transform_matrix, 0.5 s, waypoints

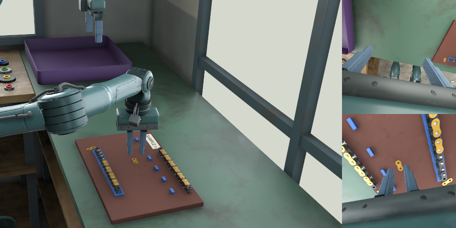R 520 -209 54, 0 0 -100, -98 20 0, 22. L 507 202 267, 0 0 -100, 0 -100 0, 110. Base. Camera 127 -1281 727, 38 82 -44, 92 -39 7
right matrix: -0.202 -0.979 -0.004 0.520 -0.979 0.202 -0.003 -0.209 0.003 0.004 -1.000 0.054; gripper: 0.022
left matrix: 1.000 0.001 0.001 0.507 0.001 -1.000 0.001 0.202 0.001 -0.001 -1.000 0.267; gripper: 0.110
base: 0.000 0.000 0.000

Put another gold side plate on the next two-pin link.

right matrix: -0.065 -0.998 -0.003 0.519 -0.998 0.065 -0.003 -0.208 0.004 0.003 -1.000 0.030; gripper: 0.020
left matrix: 1.000 0.000 0.003 0.507 0.000 -1.000 0.002 0.202 0.003 -0.002 -1.000 0.267
